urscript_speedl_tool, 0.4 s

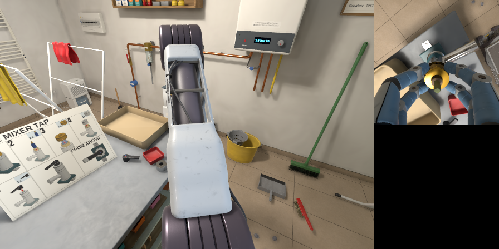R -57 522 797, 0 100 -2, 49 -2 -87, 23, tips 18 -19 147, 18 20 147, -18 22 146, -18 -21 147. Camera 643, 0 57 82, 100 0 0

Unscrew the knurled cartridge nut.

speedl(in_tool([0.000, -0.001, -0.001, 0.00, 0.01, -0.88]), a=5)
rq_move(255)
set_thumb([0.000, 0.059, -0.027])
set_index([0.000, -0.073, -0.039])
set_middle([0.000, -0.073, -0.037])
set_ring([0.000, 0.073, -0.039])
